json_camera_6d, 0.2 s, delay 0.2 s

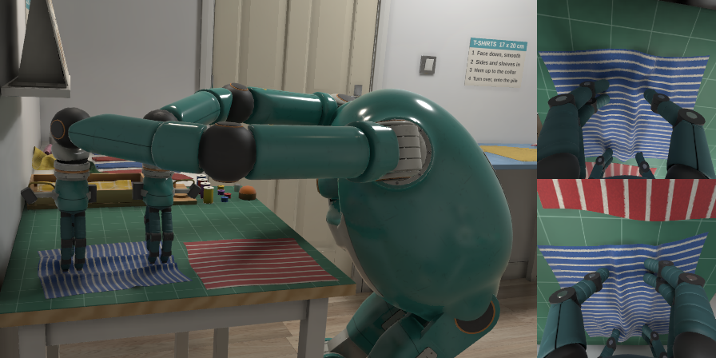R -220 136 1100, -8 98 20, 39 22 -89, 48, tips 0 -33 146, 12 32 147, -12 31 147. L -360 140 1037, -8 98 21, -39 -22 89, 47, tips 0 33 145, 12 -31 147, -12 -31 147. Base. Camera 412, 6 -97 -22
{"right": {"position": [-0.220, 0.136, 1.100], "rotation": [0.916, -0.006, 0.402, 0.394, 0.219, -0.893], "gripper": 0.048, "thumb": [0.000, -0.033, 0.146], "index": [0.012, 0.032, 0.147], "middle": [-0.012, 0.031, 0.147]}, "left": {"position": [-0.360, 0.140, 1.037], "rotation": [-0.917, 0.005, -0.398, -0.389, -0.222, 0.894], "gripper": 0.047, "thumb": [0.000, 0.033, 0.145], "index": [0.012, -0.031, 0.147], "middle": [-0.012, -0.031, 0.147]}, "base": [0.000, 0.000, 0.000]}

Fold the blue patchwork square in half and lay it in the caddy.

{"right": {"position": [-0.220, 0.142, 1.101], "rotation": [0.916, -0.007, 0.402, 0.394, 0.218, -0.893], "gripper": 0.036, "thumb": [0.000, -0.027, 0.145], "index": [0.012, 0.027, 0.146], "middle": [-0.012, 0.027, 0.146]}, "left": {"position": [-0.360, 0.146, 1.037], "rotation": [-0.917, 0.004, -0.398, -0.389, -0.222, 0.894], "gripper": 0.036, "thumb": [0.000, 0.028, 0.145], "index": [0.012, -0.027, 0.146], "middle": [-0.012, -0.027, 0.146]}, "base": [0.000, 0.000, 0.000]}
